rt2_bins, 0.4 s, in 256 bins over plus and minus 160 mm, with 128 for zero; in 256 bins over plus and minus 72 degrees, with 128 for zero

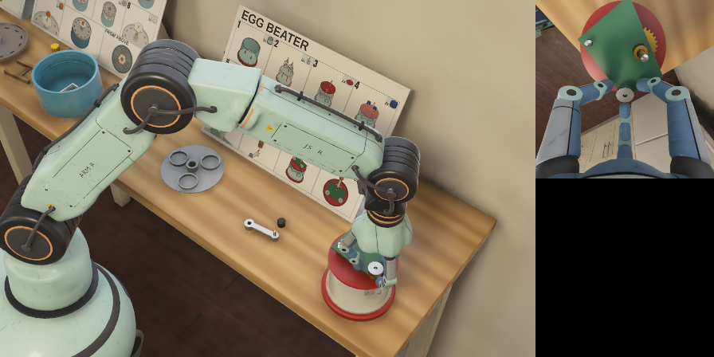R 285 -472 142, 0 -1 -100, 41 -91 1, 39, tips 0 -27 147, 24 14 147, -23 14 146. Base. Camera -356 -758 1170, 50 41 -76, 63 -78 0

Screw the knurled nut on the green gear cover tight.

0 128 128 128 128 129 208 186 128 128 128 128 128 128 128 128 128 128 128 128
